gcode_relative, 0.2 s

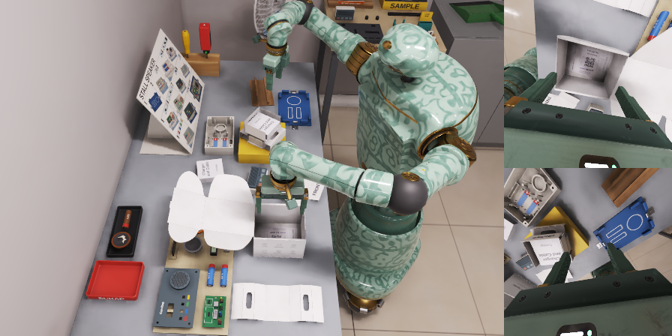R 400 -320 215, 1 0 -100, -71 -70 -1, 68. L 561 174 162, -1 0 -100, 94 -35 -1, 110. Base. Camera 866 814 1126, -21 -63 -75, -95 32 1

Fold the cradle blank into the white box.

T2 G91 G1 X4.1 Y11.4 Z0.2 A0.0 B0.1 C5.0 S109.9
